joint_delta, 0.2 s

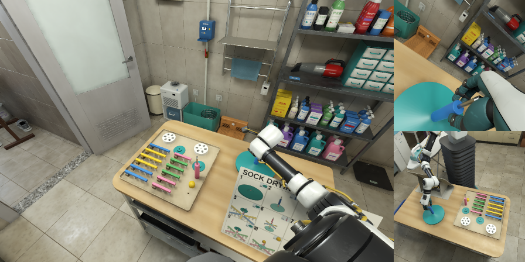R joints 0 47 83 14 -65 63, 404 -611 141, 1 -1 -100, 52 -86 1, 18, tips 16 29 125, 24 63 125, 6 62 125, -10 43 56, -22 42 51. Torso joints 440. Base. Head -30 42. Camera 64 -47 790, 64 -37 -67, -50 -87 0

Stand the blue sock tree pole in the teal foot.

R455556508624606347506t500497500i500504500m500504500r500500500l500500500 B500500500
